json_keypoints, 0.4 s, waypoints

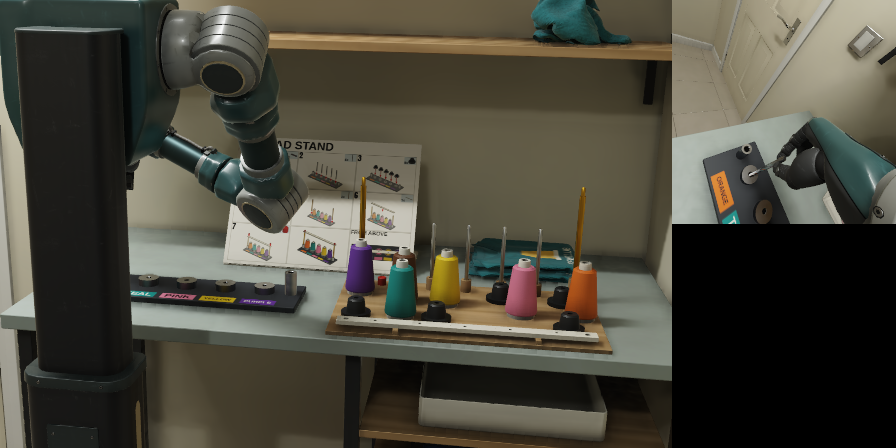R 475 189 164, 4 5 -100, 80 59 7, 0, tips 16 37 124, 17 55 126, 6 45 63, -10 43 56, -22 41 51. Base. Camera -1160 -483 602, 96 13 -26, 14 -99 2
{"arm": {"points": [470.0, 183.4, 283.8, 467.2, 183.5, 163.4, 483.2, 195.4, 164.7], "thumb": [16.0, 37.4, 124.3], "index": [16.6, 54.8, 125.6], "middle": [6.2, 45.3, 62.8], "ring": [-9.8, 42.6, 56.1], "little": [-21.9, 41.5, 50.7]}, "base": [0.0, 0.0, 0.000]}

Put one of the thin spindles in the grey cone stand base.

{"arm": {"points": [473.3, 185.7, 277.7, 470.8, 186.1, 157.3, 487.0, 197.8, 158.7], "thumb": [17.4, 47.8, 121.2], "index": [18.3, 44.2, 121.6], "middle": [6.2, 44.9, 63.1], "ring": [-9.8, 42.4, 56.0], "little": [-21.4, 41.0, 51.0]}, "base": [-0.2, -0.3, 0.000]}
